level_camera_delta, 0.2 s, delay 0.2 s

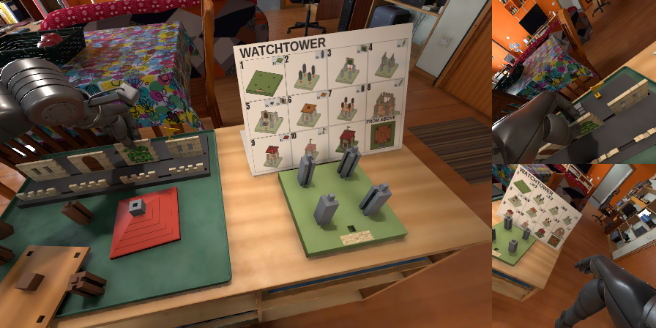R 471 115 102, 0 100 0, -5 0 100, 96, tips 15 -12 123, 21 106 124, 4 106 125, -13 107 122, -28 104 102. L -302 330 382, -1 100 1, 18 1 -98, 1, tips 15 -38 124, 25 -54 125, 7 -55 125, -10 -40 61, -21 -40 55. Base. Camera 422, -4 74 67, 100 6 0

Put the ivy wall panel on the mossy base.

R500500501t500500500 L501495501500500500499t502483493i497509497m499509496r500500496l500499497 B500500500
